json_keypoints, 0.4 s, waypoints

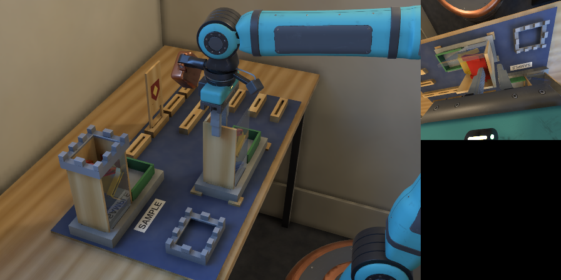R 473 68 211, 0 0 -100, -4 100 0, 28. Camera 120 890 842, 33 -73 -60, -91 -42 0
{"arm": {"points": [472.9, 67.6, 331.1, 474.3, 43.8, 211.1, 472.1, 91.8, 211.1]}}

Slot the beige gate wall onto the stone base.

{"arm": {"points": [483.5, 61.2, 365.8, 483.0, 37.2, 245.8, 484.5, 85.3, 245.8]}}
